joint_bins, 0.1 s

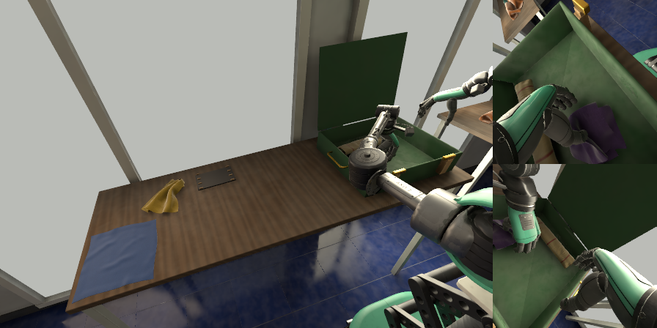R joints 104 67 -80 107 -96 67 -161, 547 -242 191, 1 0 -100, 93 38 1, 76, tips 15 1 125, 21 92 125, 4 92 125, -12 92 122, -28 94 108. L joints 89 11 -79 67 87 -82 -34, 541 -28 50, -2 37 -93, -3 93 37, 60, tips 15 -10 124, 21 -84 125, 4 -84 125, -13 -85 122, -27 -86 109. Torso joints 224. Base. Camera -39 683 700, 75 -18 -63, -29 -95 -8

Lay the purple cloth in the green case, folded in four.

128 128 128 128 128 128 128 200 128 128 128 128 128 128 128 128 128 128 128 128 128 128 128 129 128 131 127 130 127 128 161 128 128 128 128 128 128 128 128 128 128 128 128 128 128 128 128 128 128 128
